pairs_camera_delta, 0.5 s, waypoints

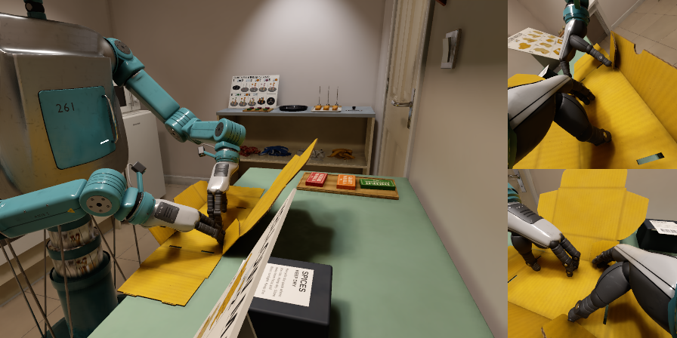R -129 142 673, 22 52 82, 95 9 -31, 96, tips 16 -11 123, 21 105 124, 4 106 125. L -88 121 759, 3 95 31, 13 -31 94, 70, tips 14 -3 124, 21 -88 126, 4 -88 125. Base. Camera 1162, -3 -95 -32

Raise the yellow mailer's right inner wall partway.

R: position x=-49 y=+14 z=-111 rotation rx=-7.1 ry=-8.0 rz=-4.4 thumb thumb_x=+0 thumb_y=-1 thumb_z=+0 index index_x=+0 index_y=+1 index_z=+0 middle middle_x=-1 middle_y=+0 middle_z=+0 | L: position x=-1 y=+11 z=+6 rotation rx=+1.0 ry=-0.1 rz=+0.3 grip=-3 thumb thumb_x=+1 thumb_y=-3 thumb_z=+0 index index_x=+0 index_y=+1 index_z=-1 middle middle_x=+0 middle_y=-1 middle_z=+0 | base forward=+0 left=+0 turn_left=+0.0
